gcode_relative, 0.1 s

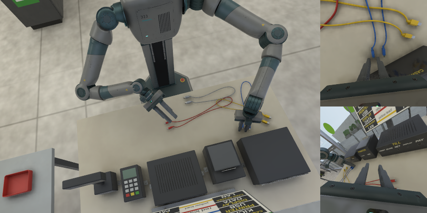R 578 -42 999, 73 52 -44, 15 -76 -64, 36. L 704 348 873, 21 0 -98, 39 92 8, 23. Base. Camera 952 -88 2010, -42 0 -91, 22 97 -10

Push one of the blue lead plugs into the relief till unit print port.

T2 G91 G1 X0.3 Y0.3 Z-0.6 A0.0 B0.0 C0.0 S0.0
